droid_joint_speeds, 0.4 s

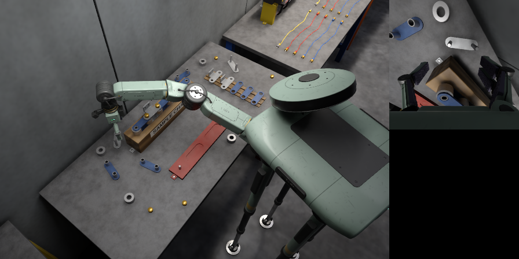R joints -23 110 -96 43 -71 101 -1, 691 472 116, -2 -1 -100, 93 -37 -1, 105. Torso joints 597. Base. Camera -181 659 1259, 47 -33 -81, -58 -82 0

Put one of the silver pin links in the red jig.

[-0.14, -0.12, -0.08, -0.29, -0.06, -0.05, 0.05, 0.13, 0.000, 0.000, 0.000, 0.000]
